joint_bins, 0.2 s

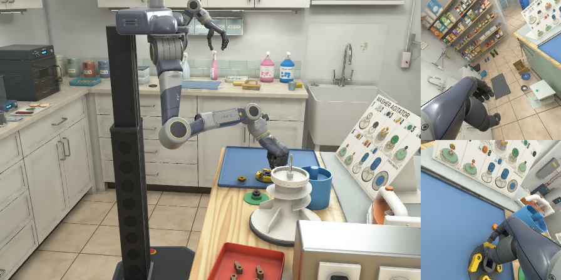R joints 73 34 -97 97 3 -71 60, 483 -275 36, 0 0 -100, 88 -47 0, 0, tips 15 35 124, 16 56 125, 7 45 63, -10 43 56, -22 42 51. L joints 104 74 -34 116 94 -110 5, 281 421 406, 0 0 -100, -100 0 0, 40, tips 15 -19 124, 21 -74 125, 4 -75 125, -12 -75 122, -27 -77 109. Torso joints 745. Base. Camera 211 -1601 635, 2 94 -34, 100 -2 0

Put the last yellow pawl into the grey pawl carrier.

128 126 127 125 126 131 129 0 127 122 130 127 134 130 128 128 128 128 128 128 128 128 128 128 128 128 128 128 128 128 107 128 128 128 128 128 128 128 128 128 128 128 128 128 128 128 128 128 128 128
